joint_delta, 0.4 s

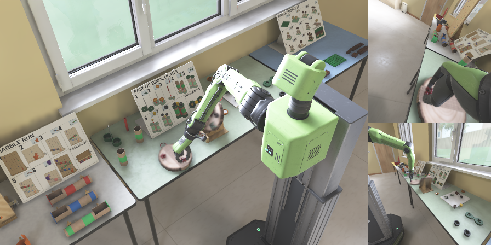R joints -55 64 87 1 74, 211 -501 58, -3 8 -100, 99 -16 -5, 11, tips 15 28 125, 15 64 126, 7 44 66, -10 42 59. Torso joints 785. Base. Camera 760 536 1480, -34 -63 -70, -85 53 -6

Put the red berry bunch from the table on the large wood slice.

R521471494485482489t500506499i501493498m500500500r500500500 B500500500
